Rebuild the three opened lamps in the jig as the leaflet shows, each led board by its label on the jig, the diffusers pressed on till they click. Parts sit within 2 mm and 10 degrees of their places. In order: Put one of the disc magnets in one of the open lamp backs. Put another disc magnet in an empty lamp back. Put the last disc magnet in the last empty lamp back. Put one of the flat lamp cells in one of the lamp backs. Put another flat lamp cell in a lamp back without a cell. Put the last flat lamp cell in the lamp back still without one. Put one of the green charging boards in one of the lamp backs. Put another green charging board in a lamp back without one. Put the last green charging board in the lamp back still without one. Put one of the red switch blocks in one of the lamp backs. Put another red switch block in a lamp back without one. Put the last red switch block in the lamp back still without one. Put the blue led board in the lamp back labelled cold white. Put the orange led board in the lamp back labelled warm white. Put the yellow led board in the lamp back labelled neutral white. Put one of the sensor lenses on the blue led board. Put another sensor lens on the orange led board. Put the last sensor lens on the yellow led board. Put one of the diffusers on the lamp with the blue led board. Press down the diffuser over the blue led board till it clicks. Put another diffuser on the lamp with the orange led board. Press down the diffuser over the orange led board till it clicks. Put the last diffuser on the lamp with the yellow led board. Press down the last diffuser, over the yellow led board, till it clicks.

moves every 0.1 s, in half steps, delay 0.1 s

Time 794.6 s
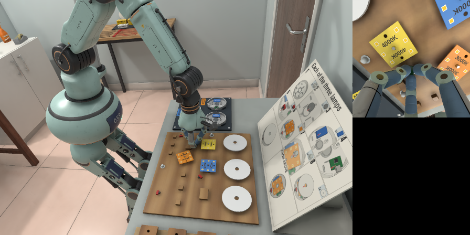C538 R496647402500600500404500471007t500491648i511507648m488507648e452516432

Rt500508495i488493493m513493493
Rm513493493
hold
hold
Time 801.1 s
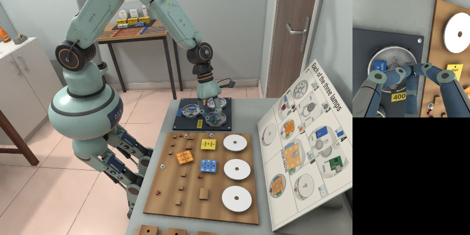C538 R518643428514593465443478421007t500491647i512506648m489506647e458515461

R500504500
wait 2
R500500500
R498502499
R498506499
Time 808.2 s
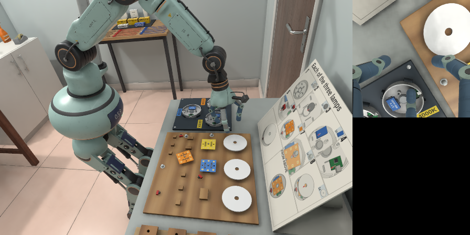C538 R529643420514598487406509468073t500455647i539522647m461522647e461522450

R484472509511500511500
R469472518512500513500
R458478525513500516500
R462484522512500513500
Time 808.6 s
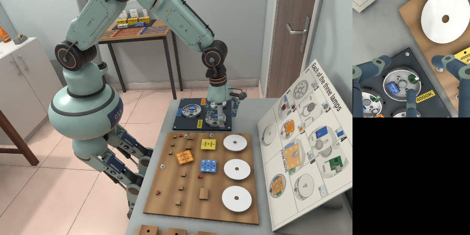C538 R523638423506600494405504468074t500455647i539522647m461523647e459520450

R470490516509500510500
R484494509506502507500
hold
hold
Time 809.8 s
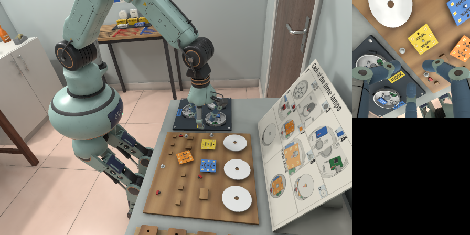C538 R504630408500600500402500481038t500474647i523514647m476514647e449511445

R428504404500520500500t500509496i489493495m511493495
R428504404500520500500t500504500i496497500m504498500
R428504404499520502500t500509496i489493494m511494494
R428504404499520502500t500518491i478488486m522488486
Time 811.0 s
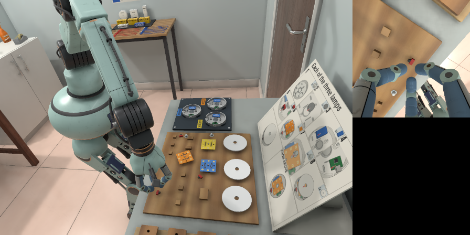C538 R464640354500600500401500516016t500484646i514508646m486508646e434521414

hold
hold
hold
R502502501
R500508500
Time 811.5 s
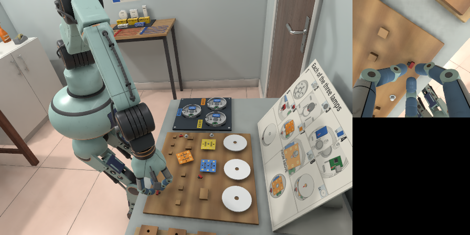C538 R464642354500600500401500516016t500484646i514508646m486508646e435523413

R501512498
R501512498
R500510500
R500510500
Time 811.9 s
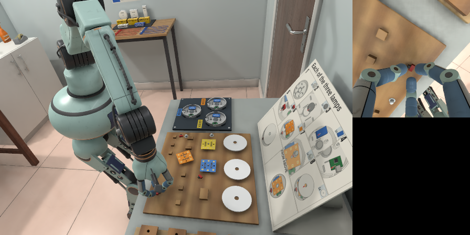C538 R464644354500600500401500516016t500484646i514508646m486508646e435524412

R500510500
R500510500
R500508500
R500506500
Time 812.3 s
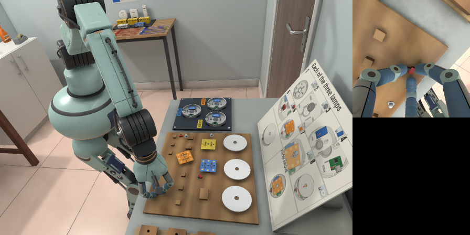C538 R464646354500600500401500516016t500484646i514508646m486508646e436525411

R500504500
R500504500
R500506500
hold
R500500500
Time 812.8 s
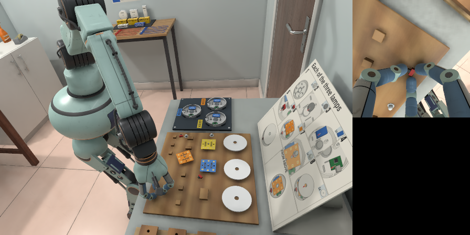C538 R464647354500600500401500516016t500484646i514508646m486508646e436526411

Rt500499501
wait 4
Rt500504500i496498500m503498500
Rt500505500
Rt500505500i496498500m504498500
Rt500502500i499500500m500499500
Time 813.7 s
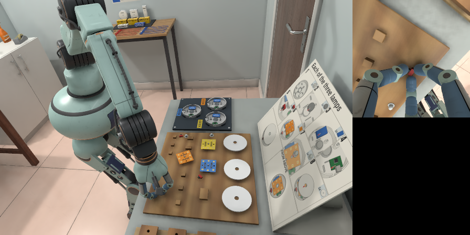C538 R464647354500600500401500516011t500486647i511507647m488507647e436526411

Rt500504498i496497498m504497498
Rt500506497i493496496m507496496
hold
Rt500506497i493496496
hold
Rt500504498i494497497m506497497
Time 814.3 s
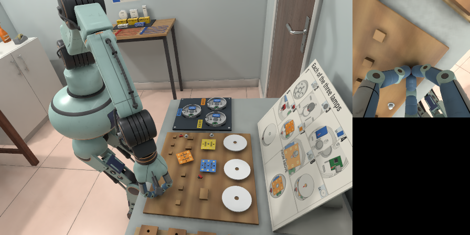C538 R464647354500600500401500516003t500492645i509504645m490505645e436526411

Rt500503499i493497497m507496497
Rt500504498i492496496m508496496
R500500500t500505497i491495495m509495495
R500496500t500506497i490495494m510495494
R500488500t500507497i489494494m511494494
R500480500t500508496i488494493m512494493
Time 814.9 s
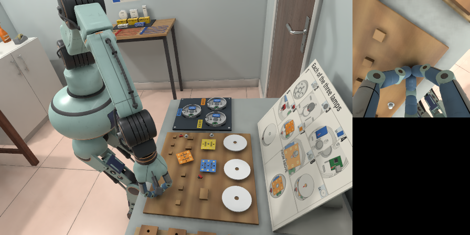C538 R464646354500600500401500516003t500492645i508504645m491505645e436525411

R501464503500498500500t500509495i487493492m513493492
R503448510500494500500i486493491
R507452533500472500500
R513464556501444498500
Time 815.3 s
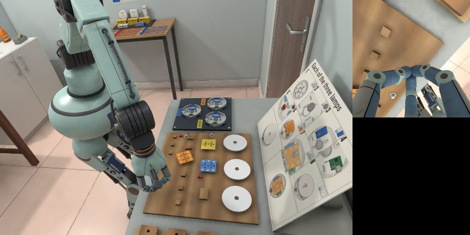C538 R464639355500600500401500514003t500492645i509504645m491505645e434521414

R516480570502428501500
R517490573502428501500
R519496574502428501500
R518498575502428501500
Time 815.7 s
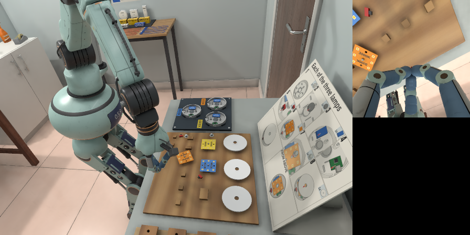C538 R468633369500600500406500466003t500492645i508504645m491505645e435512424

R518498575501426498500
R518498575501428498500
R516498575502428501500
R516498575502428501500
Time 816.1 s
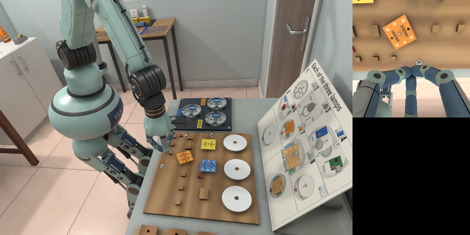C538 R472633386501600499438500422003t500492645i508504645m491505645e436507433

R518498575503428499500
R518498575503428499500
R518498575500426500500
R516498575500428500500
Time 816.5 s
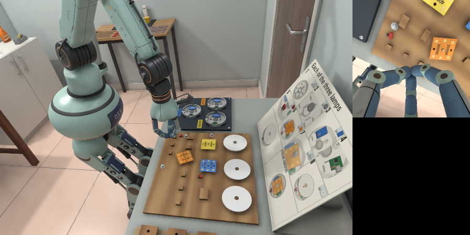C538 R475633403500600500489500401003t500492645i508504645m491505645e437503441

R518498575503428499500
R519498574503428499500
R518498575502426501500
R516498575502428501500
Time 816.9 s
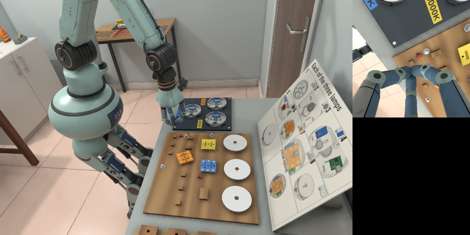C538 R479632419501600500544500410003t500492645i508504645m491505645e437500449

R518498575503428499500
R518500575501428498500
R518500575500428500500
R516502575502432501500
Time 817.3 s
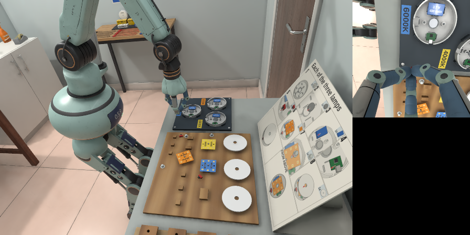C538 R483632436501600500585499447003t500492645i508504645m491505645e438499457

R517516573503454499500
R516532566503482499500
R510542542500494500500
R503544514
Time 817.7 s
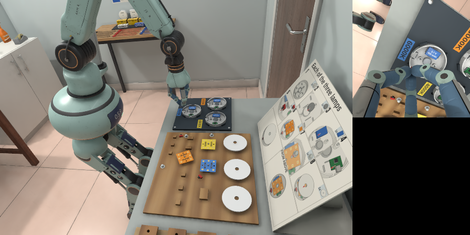C538 R487636452500600501598500479003t500492645i508504645m491505645e442500463

R500528500
hold
R500500500
hold
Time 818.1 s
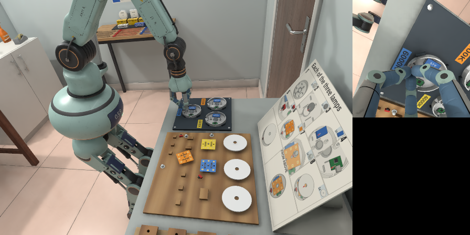C538 R487642454500600500598500480003t500492645i508504645m491505645e446503463

hold
R501504498
R501508498500502500500
R501510498
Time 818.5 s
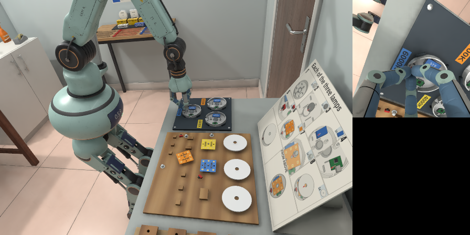C538 R487642454500600500598500480003t500492645i508504645m491505645e447504462

R503510499
R501508498
R500506500
hold
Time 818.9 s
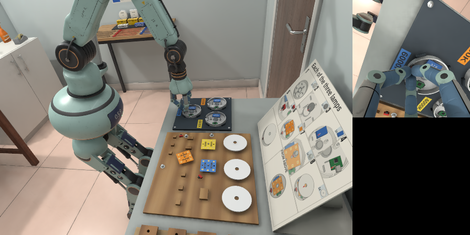C538 R488644453500600500598500479003t500492645i508504645m491505645e448505462

hold
R500500500
R500502500
R500506500
R500508500
R500506500
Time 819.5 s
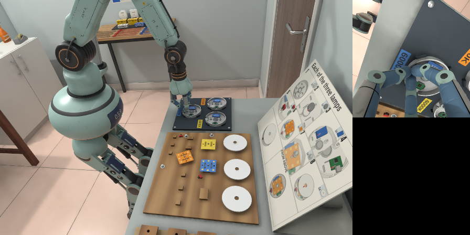C538 R488645453500600500598500479002t500492645i508504645m491505645e449506462

R500506500
R500506500
hold
R500500500
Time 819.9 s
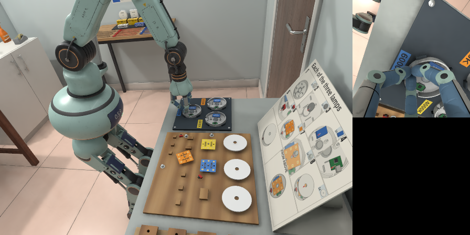C538 R488646453500600500598500479003t500492645i508504645m491505645e449506462

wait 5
Ri487493491
Rt500504498i492497496m507496496
R500498500t500498501i499501500m501500500
R500494500t500496501i502503501m498501501
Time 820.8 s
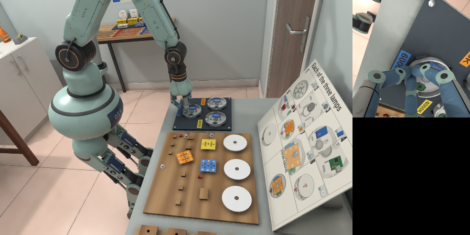C538 R488646453500600500598500479003t500492645i509504645m491505645e449506462

R500486500t500485501i512508501m489507501
R500476500t500483501
R500464500t500490501i508505501m492505501
R500456500t500498500i503501500
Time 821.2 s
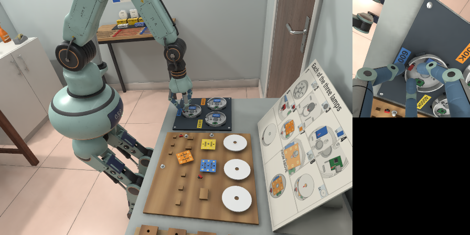C538 R488642453500600500598500479027t500477646i518511646m482510646e447504462

R500462500t500502500
R500480500
hold
hold
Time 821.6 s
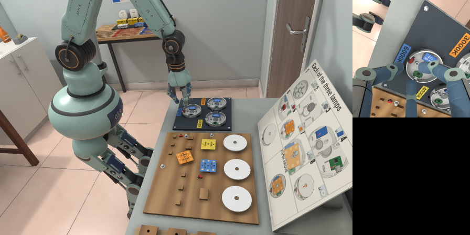C538 R488635453500600500598500479028t500478646i519511646m481511647e442500463

hold
R502476490500502500500t500504500i496498500m504497500
R503456475500504500500
R506466440500514500500t500505500m504497500
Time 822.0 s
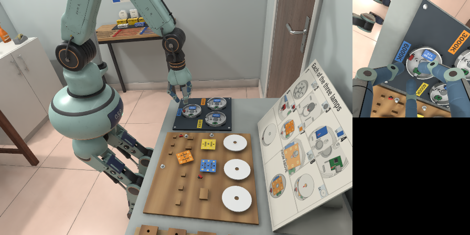C538 R488632452501600500598500478024t500480646i518510646m482510647e440499463

R510486405499526502500t500504499i495497498m506497498
R514500385499532502500t500512494i485492492m515491491
R513506381500534500500t500504498i495497498m506497497
R513506381498534499500t500507497i491495495m509495495
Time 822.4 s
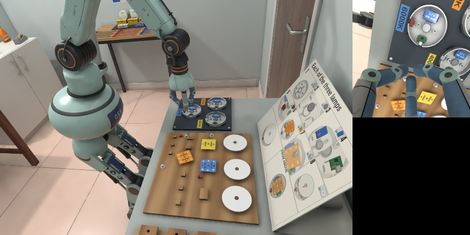C538 R490629431500600501592501460003t500489643i508505642m493504642e439500456

R514506379498534499500t500494504i507504505m492505505
R513508381498534499500i507504504
R513508381497534501500t500494503
R513506381497534501500
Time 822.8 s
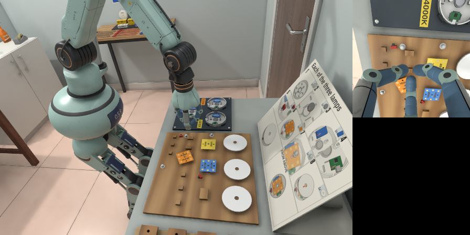C538 R493630405500600501578500437013t500485646i512507646m487507646e443506444

R513506383498532499500
R511508380498532499500
R512512385498532499500
R511526404498522499500
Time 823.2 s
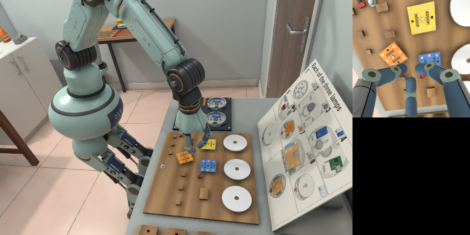C538 R496631378500600501560501420017t500484647i514508646m486508647e446517430

R509540426498512499500
R505546459
R502544488
R502526501
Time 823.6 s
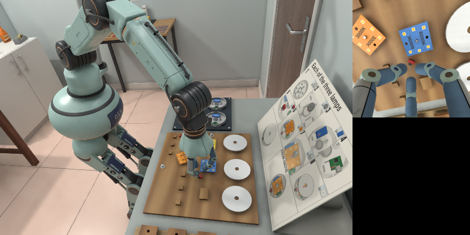C538 R498640365500600501553501415017t500484647i514508646m486508647e449530419

R501508503
hold
hold
hold
R501504503500498500500
